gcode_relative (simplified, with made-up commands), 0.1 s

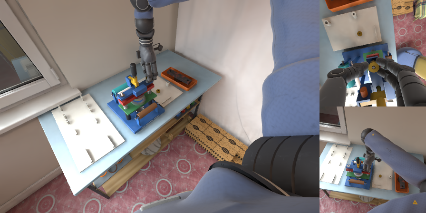R 711 -257 241, -1 1 -100, -100 -4 1, 18, tips 0 -21 176, 15 17 177, -15 21 178. Base. Camera 126 -41 716, 59 -28 -76, -44 -90 0

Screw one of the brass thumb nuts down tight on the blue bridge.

G91 G1 X0.0 Y0.0 Z0.0 A0.0 B0.0 C0.0 S21.7
M100 (thumb) 0.0 -1.7 0.3
M100 (index) 0.0 1.6 0.2
M100 (middle) 0.0 1.7 0.2
